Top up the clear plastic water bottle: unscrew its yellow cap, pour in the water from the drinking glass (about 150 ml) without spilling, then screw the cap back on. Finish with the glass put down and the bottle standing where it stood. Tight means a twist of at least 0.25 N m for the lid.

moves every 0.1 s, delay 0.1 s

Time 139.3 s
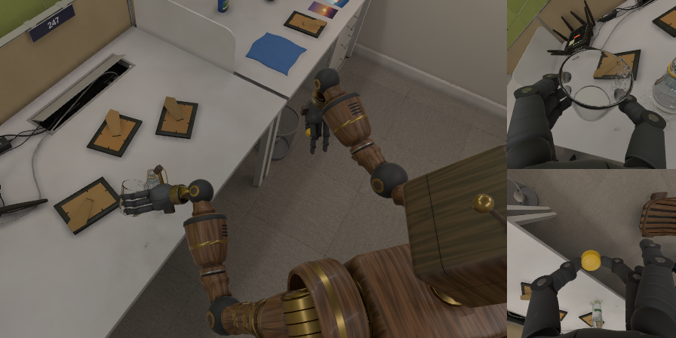C555 R576763471500600500528500404024t500478644i523578646m500519646r477578646e616724398 L434779404412546514540553575067t500545645i523461646m500461646r477462647e506772313

L478518477515492497500
L471521473513489499500
L466522471512488500500
R501500499 L465523469511487500500
L464523469510486500500
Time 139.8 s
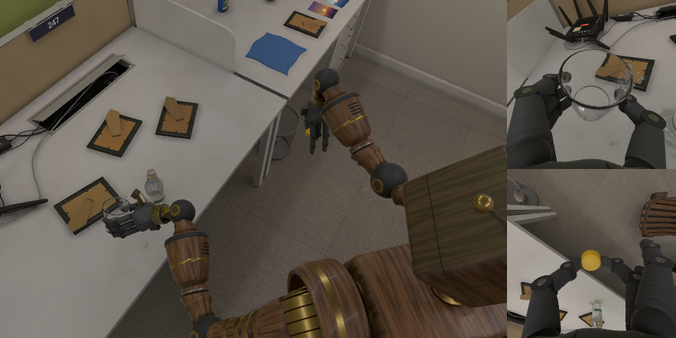C555 R575763471500600500528500404024t500478644i523578646m500519646r477578646e616724398 L419791391412546511527530592067t500545645i523461646m500461646r477462647e496767302

L464524469510486500500
L465523469511486500500
R501499500 L465523469511486500500
R500499500 L464524469510486500500
L466525471509487500500
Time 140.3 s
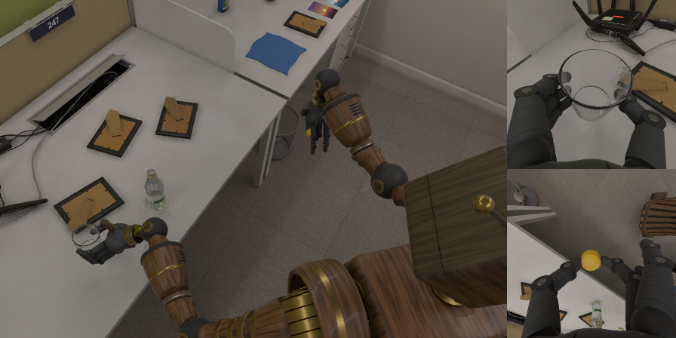C555 R576763471500600500528500404024t500478644i523578646m500519646r477578646e616724398 L398805375411546496501510599067t500545645i523461646m500461646r477462647e491763303

L475527478507490500500
R500499500 L485529486505494500500
L494526494502497500500
L500520499
R501500499 L502513502
